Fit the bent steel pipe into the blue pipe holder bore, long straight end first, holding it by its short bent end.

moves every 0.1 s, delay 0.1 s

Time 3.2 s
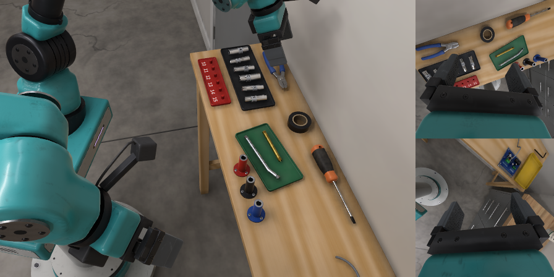C553 R478628297547588512578466448094 L542648421540590483473494404094

hold
R504503505498495500500
R509507512495488501497
R516512520493480501500
R521515526490473501496
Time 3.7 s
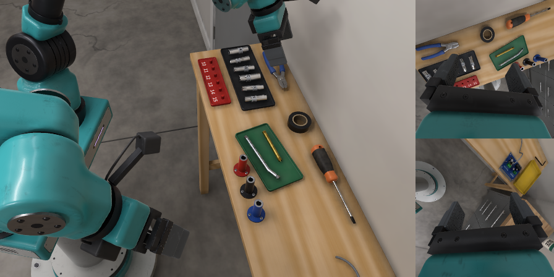C553 R481630301544589514584464459091 L542648421540590483473494404094

R524518530489469501500
R523518530490468500497
R523518529491467500500
R522517528491468500496
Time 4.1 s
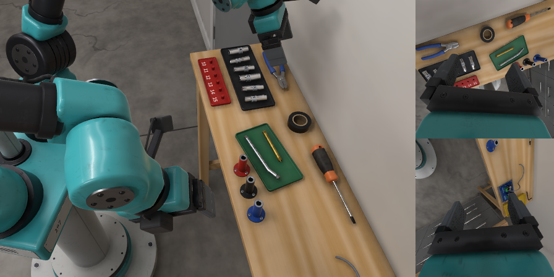C553 R491637313536591519592462507084 L542648421540590483473494404094

R522518528492467499500
R520518527493467498497
R520517526494466498500
R520516526494466498497
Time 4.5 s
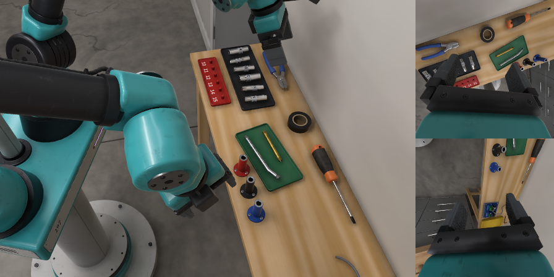C553 R500645326527593523576465554077 L542648421540590483473494404094

R519517525495467498500
R518517524496467497496
R518517523497466497500
R517516522498466497497
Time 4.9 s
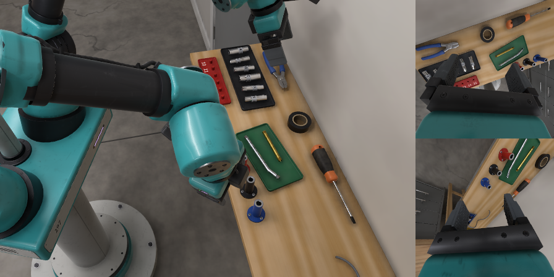C553 R508652336517594528539467586070 L542648421540590483473494404094

R517516522498466496500
R516516521499466495496
R515516520500467495500
R514515519501467495497
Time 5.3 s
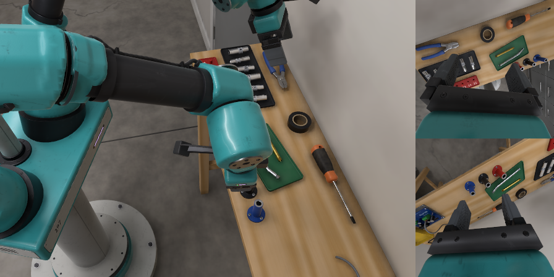C553 R515660346507594532489469594063 L542648421540590483473494404094

R514515519502466495500
R514516518503466494496
R513516517503467494500
R512515516504467494497
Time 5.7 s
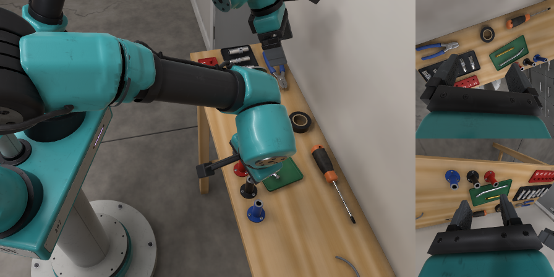C553 R521666354497593536443469576056 L542648421540590483473494404094

R511515516505467493500
R510515514506467493496
R510515514507467493500
R510515513507468492497
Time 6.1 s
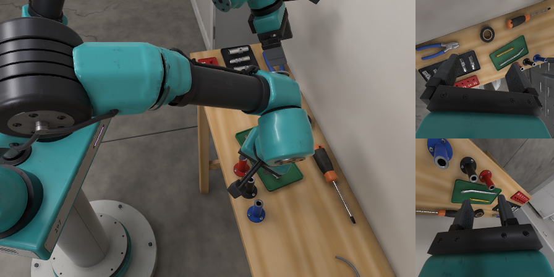C553 R526673360487591540411472536049 L542648421540590483473494404094

R509514513508468492500
R508514512509468492500
R508515511510468492500
R507514510511469492500
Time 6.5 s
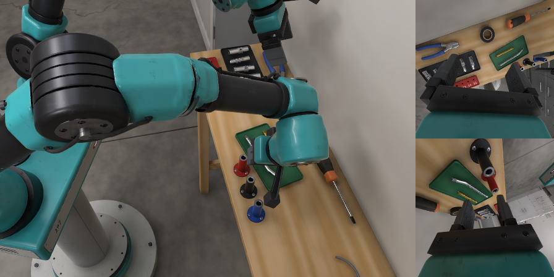C553 R530679366477588542403481486046 L542648421540590483473494404094

R507514509511470491500
R506513508512470491500
R505513507512473492500
R505513507510478493500
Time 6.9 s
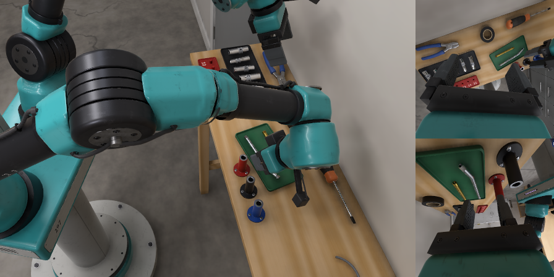C553 R533685370468583545418499443046 L542648421540590483473494404094

R504513506506486495500
R504513505503494498500
R504510503501499500500
hold
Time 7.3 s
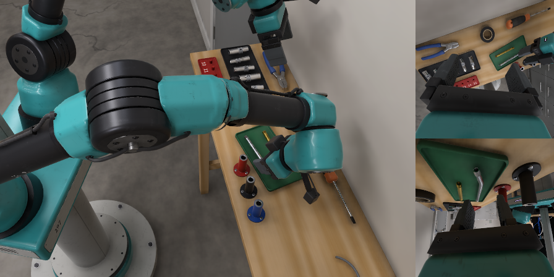C553 R534691372465582546430509429046 L542648421540590483473494404094

R500501501
hold
R500500500500500500472
R500501500
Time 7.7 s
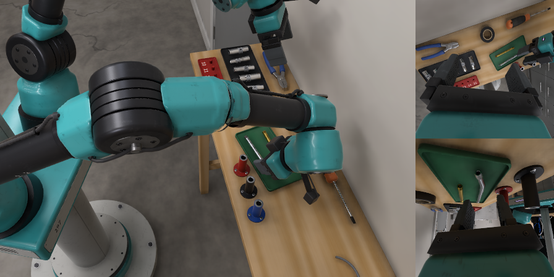C553 R535691372465581546429509430045 L542648421540590483473494404094

R500503500
R500505500500499500500
R501506499
R501506500500499500500
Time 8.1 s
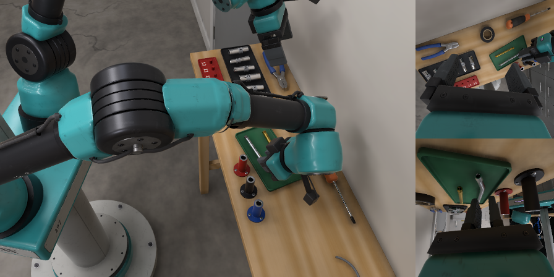C553 R535693372464581546430509429018 L542648421540590483473494404094

R501505500
R500505500500499500500
R500506500
R500506500
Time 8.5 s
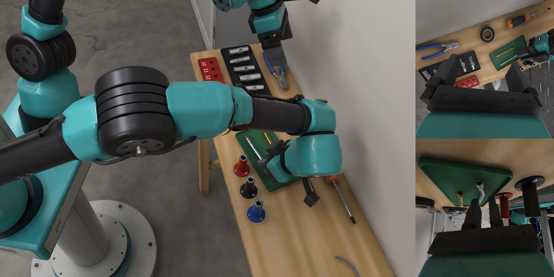C553 R535695372464581545431509428018 L542648421540590483473494404094

R500506500
R500505500
R500505500
R500505500
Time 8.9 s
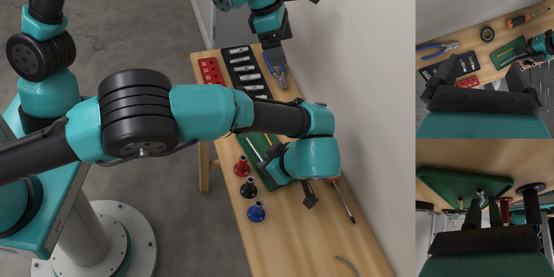C553 R535698372463581545431509428018 L542648421540590483473494404094

R500505500
R500500500
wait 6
R501500500
R501500499500500500482
hold
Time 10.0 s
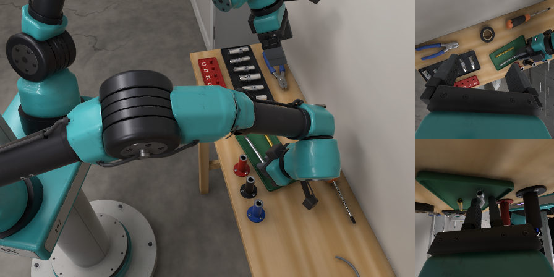C553 R535699372463581545431509428018 L542648421540590483473494404094

hold
hold
R500498500
R500492500
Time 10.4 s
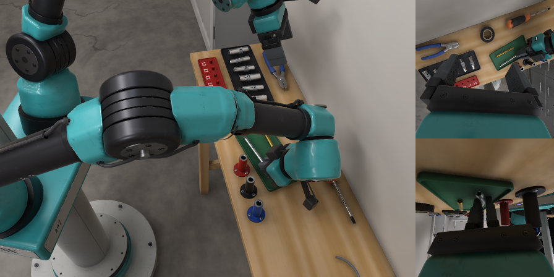C553 R535699372463581545431509428009 L542648421540590483473494404094

R500484499499499499500
R499477498496498496500
R499472496493496492500
R499468494491494489500
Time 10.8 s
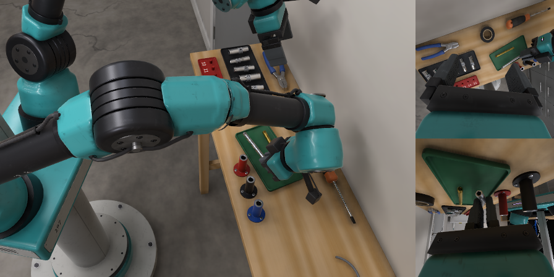C553 R535691371466585541433509426009 L542648421540590483473494404094

R499468493490494488500
R497469491490494487500
R496471490489493487500
R496473488489493487500
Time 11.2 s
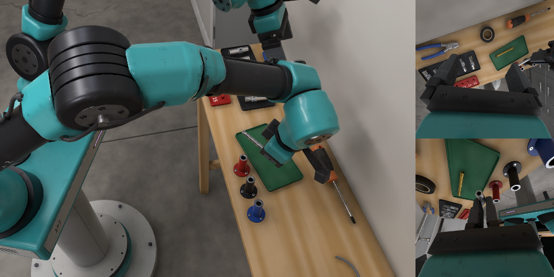C553 R534677368480595525442509419009 L542648421540590483473494404094

R496475488489493487500
R496477486490494487500
R495479486489494487500
R495482485489494487500
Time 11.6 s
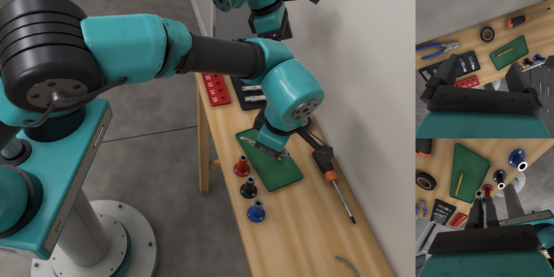C553 R532667362498600508452506413009 L542648421540590483473494404094

R494483486489493487500
R494485485490493487500
R494486484490494487500
R495489484489494487500
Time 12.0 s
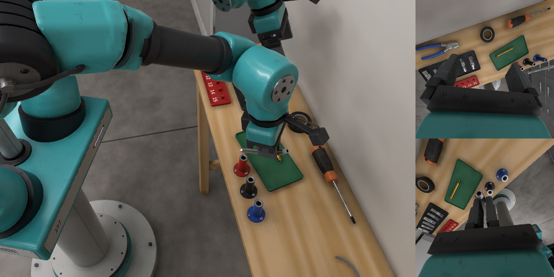C553 R530660356517598493462500408009 L542648421540590483473494404094

R495490485489494487500
R495492486489494487500
R495494486489493487500
R495496487490493487500
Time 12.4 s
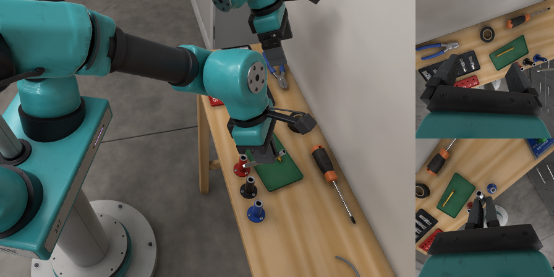C553 R528655349537591480470491405009 L542648421540590483473494404094

R496497487490494487500
R497499489489493487500
R497501490489493487500
R497502491490493487500
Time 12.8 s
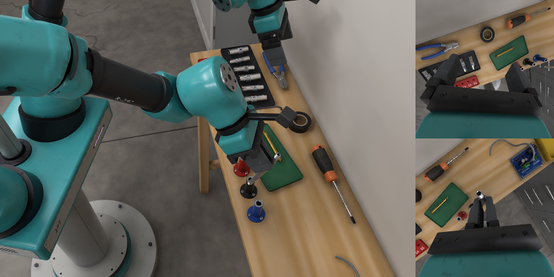C553 R526655344556578471477481405009 L542648421540590483473494404094

R498503492490493487500
R500504495491494489500
R500505497492495490500
R500506498495497493500
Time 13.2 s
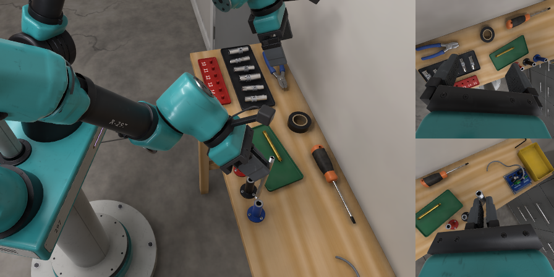C553 R525656341571562467481471406009 L542648421540590483473494404094

R500506499497498496500
R500504500
R500502500
hold
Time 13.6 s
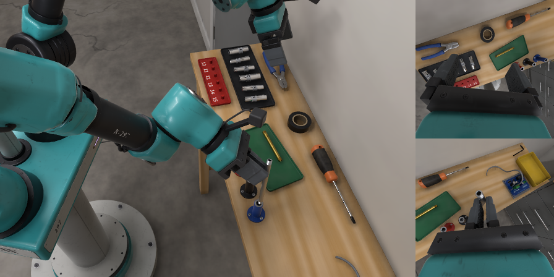C553 R525658341575557466482469407009 L542648421540590483473494404094

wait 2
R500501501
R500503501
R499504502
R499504501
R500505501
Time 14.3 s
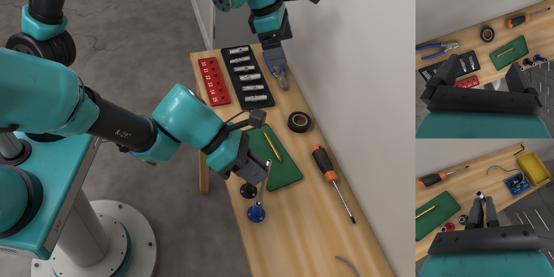C553 R525659341575557466482468407009 L542648421540590483473494404094

R500506500501500500500
R500505500
R500505500
R500505500
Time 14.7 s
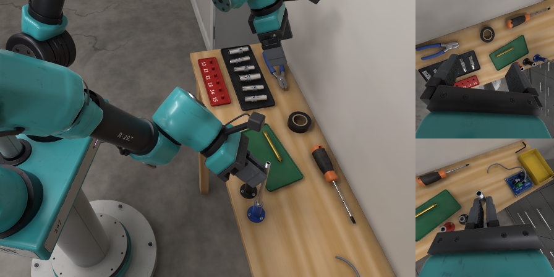C553 R525662341575557467482469407009 L542648421540590483473494404094

R500505500
R500506500
R500506500
R500506500
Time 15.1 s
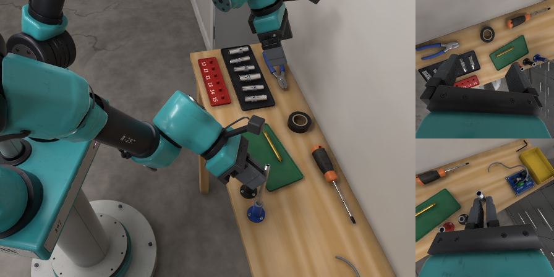C553 R525664342575557467482469407009 L542648421540590483473494404094

R500506500
R500506500
R500505500
R500505500
